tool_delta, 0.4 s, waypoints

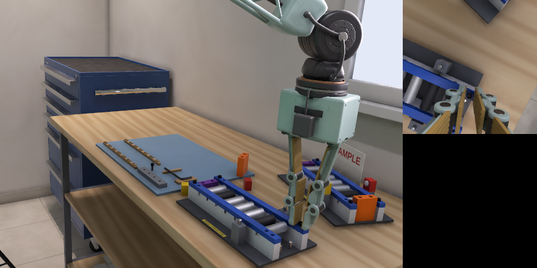R 218 351 704, 0 100 0, 76 0 -64, 15. Base. Camera 429, 2 27 96, 100 -6 0

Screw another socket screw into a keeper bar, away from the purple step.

R500500499500500422500 B500500500
